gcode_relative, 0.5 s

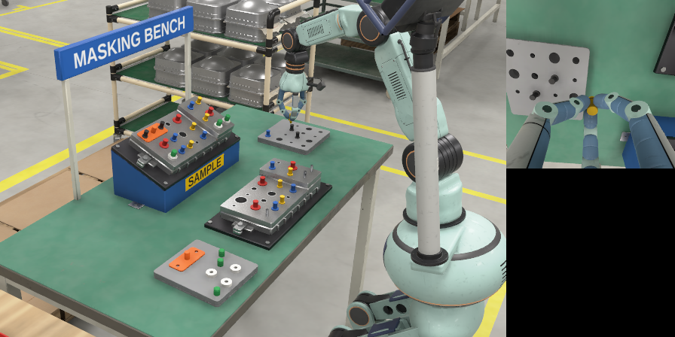R 465 -173 133, 0 0 -100, 40 92 0, 7, tips 0 -10 146, 11 6 146, -11 6 146. Base. Camera -379 1573 949, 43 -77 -46, -86 -51 4

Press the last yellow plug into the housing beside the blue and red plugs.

G91 G1 X-36.4 Y111.5 Z-0.9 A0.0 B-0.1 C1.9 S0.0
